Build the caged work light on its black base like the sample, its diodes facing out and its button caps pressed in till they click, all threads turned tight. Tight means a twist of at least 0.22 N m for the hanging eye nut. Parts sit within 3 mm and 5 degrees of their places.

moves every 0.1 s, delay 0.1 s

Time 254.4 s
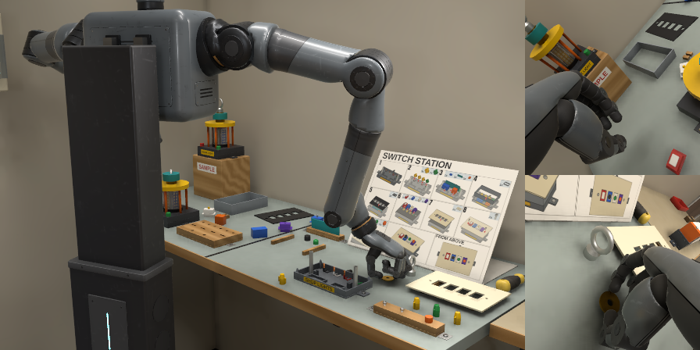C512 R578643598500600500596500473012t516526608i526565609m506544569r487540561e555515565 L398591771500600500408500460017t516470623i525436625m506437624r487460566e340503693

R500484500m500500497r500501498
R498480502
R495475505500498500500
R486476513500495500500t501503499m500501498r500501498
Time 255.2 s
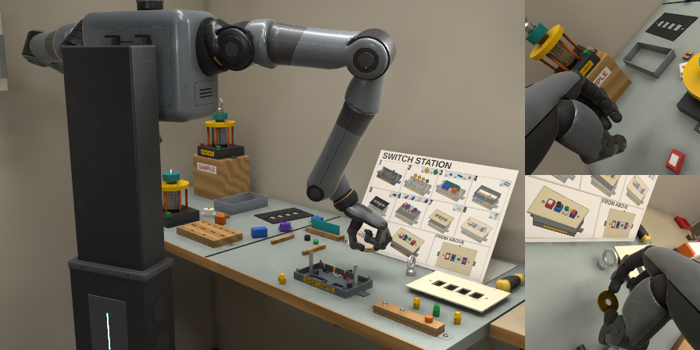C512 R563628612500600500599500488011t517527608i526564609m506545565r487542558e557507566 L398591771500600500408500460017t516470623i525436625m506437624r487460566e340503693

R461490536500487500500
R460490536500488500500
R460490537500488500500
R461490537500488500500
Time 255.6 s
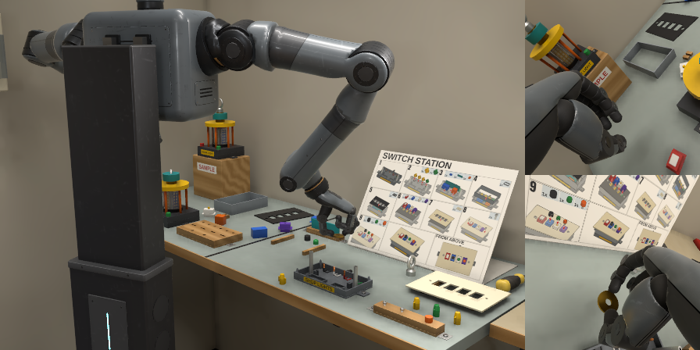C512 R545623628500600499600500507011t517527608i526564609m506545565r487542557e557516570 L398591771500600500408500460017t516470623i525436625m506437624r487460566e340503693

R461490537501488500500e500522518
R460489536501488500500
R460490536500487500500
R461490536500488501500
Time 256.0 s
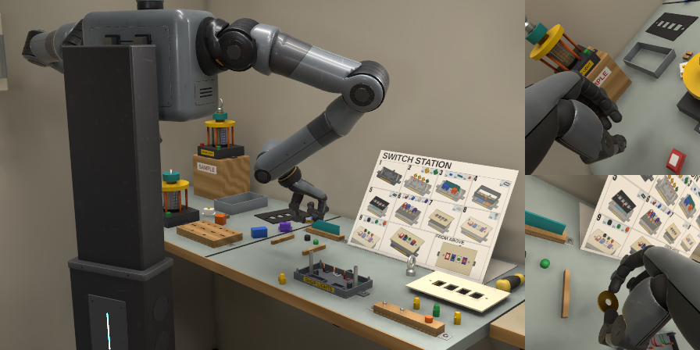C512 R528619644501600500596500526011t517527608i526564609m506545565r487542557e556527579 L398591771500600500408500460017t516470623i525436625m506437624r487460566e340503693

R461490537500488501500e494524529
R461490536500488500500e492523533
R460490537500488500500e490522534
R460490537500488501500e488520535
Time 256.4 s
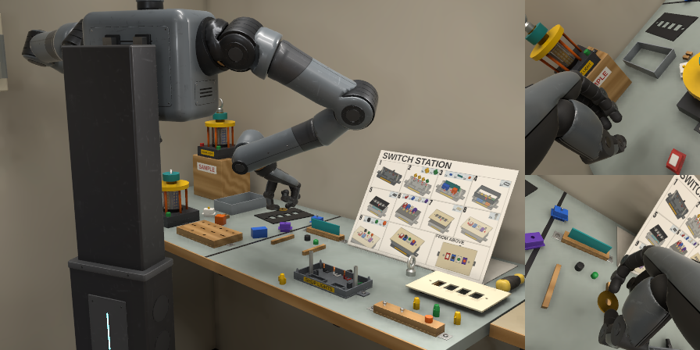C512 R510614660500600500590500543011t517527608i526564609m506545565r487542557e552538593 L398591771500600500408500460017t516470623i525436625m506437624r487460566e340503693

R461490536501487500500e486518536
R461490536501487500500e484516537
R461491536500488501500e482513538
R461491536500488501500e480510538
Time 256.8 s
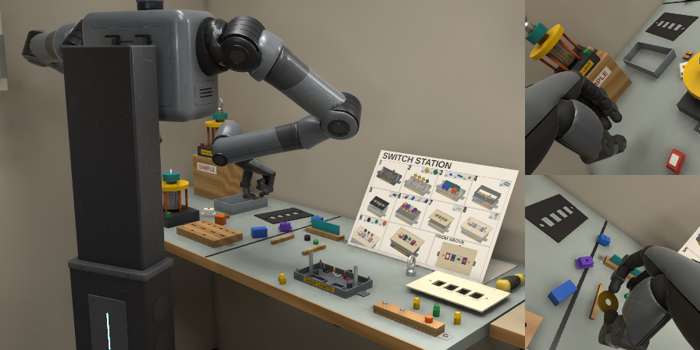C512 R492610676500600500580500560011t517527608i526564609m506545565r487542557e545545609 L398591771500600500408500460017t516470623i525436625m506437624r487460566e340503693

R461490537501488500500e479507538
R460490537501488500500e477505538
R460491536500488501500e476502536
R461491536500487501500e475499534
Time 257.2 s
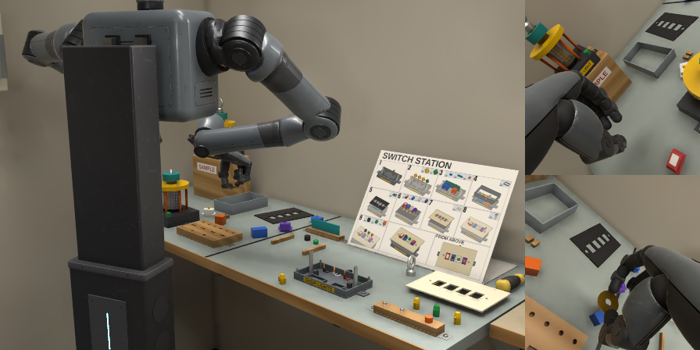C512 R474606692500600500568500574011t517527608i526564609m506545565r487542557e535547626 L398591771500600500408500460017t516470623i525436625m506437624r487460566e340503693

R461491536501487500500e474497533
R461491536501488500500e472495532
R461491536500488501500e471494531
R460491536500488501500e470492529
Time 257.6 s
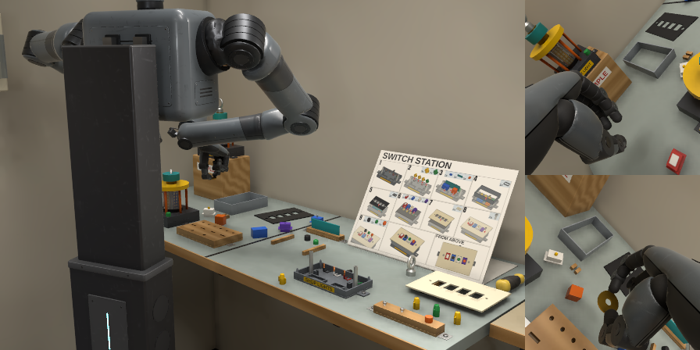C512 R457602708500600500552500585011t517527608i526564609m506545565r487542557e522545641 L398591771500600500408500460017t516470623i525436625m506437624r487460566e340503693

R461491537501488500500e469490527
R461491537501488500500e468488525
R461491536500487501500e467488522
R464492533500488501500e468488518
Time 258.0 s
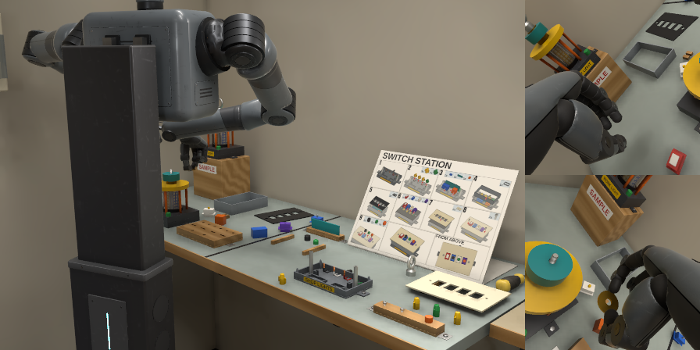C512 R439598724500600499535501594011t517527608i526564609m506545565r487542557e507540652 L398591771500600500408500460017t516470623i525436625m506437624r487460566e340503693

R470493528501491501500e471488514
R477494522501493501500
R485496515501495500500
R493498509501497500500e493492506
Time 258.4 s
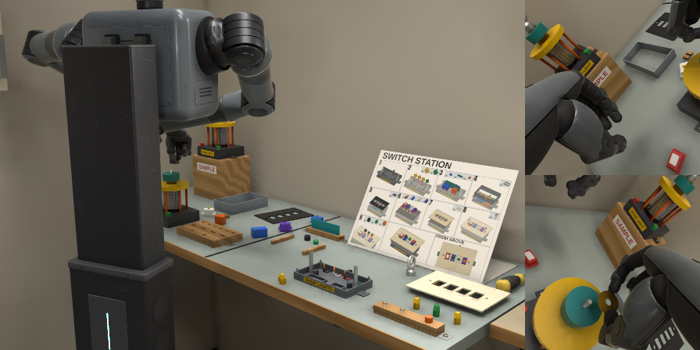C512 R428596734501600499524500597011t517527608i526564609m506545565r487542557e496536657 L398591771500600500408500460017t516470623i525436625m506437624r487460566e340503693

Re500494504
hold
hold
R500500499
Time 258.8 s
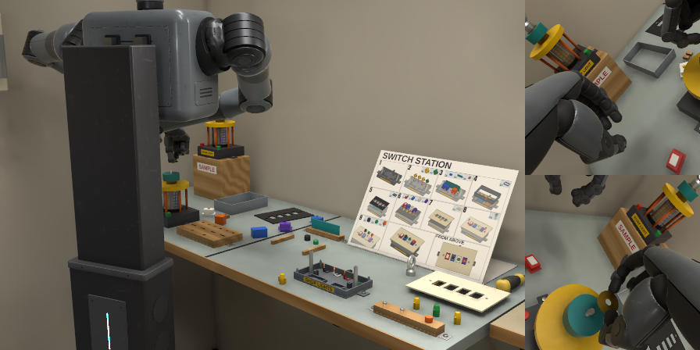C512 R427595735500600500523500597011t517527608i526564609m506545565r487542557e495534658 L398591771500600500408500460017t516470623i525436625m506437624r487460566e340503693

hold
R499501499t502503499i500495498
R497505497500500501500e500496502
R495509495e499493504
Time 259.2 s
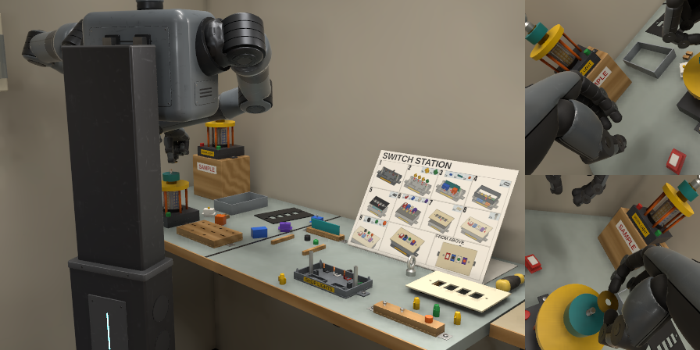C512 R427597734500600500523500597011t518526608i525564609m506545565r487542557e495533658 L398591771500600500408500460017t516470623i525436625m506437624r487460566e340503693

R496510496500500501500e499494503
R497509498e498496502
R499507499e498496502
R500505499e499495503
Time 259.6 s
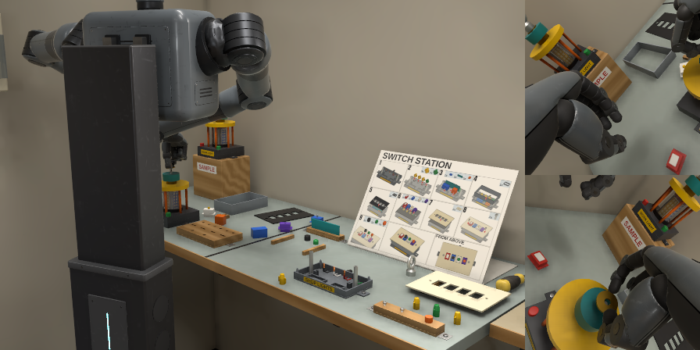C512 R425601733499600500523500597011t518526608i525564609m506545565r487542557e494531659 L398591771500600500408500460017t516470623i525436625m506437624r487460566e340503693

R500504500e499495503
R500504500e499495502
Re499497501
hold
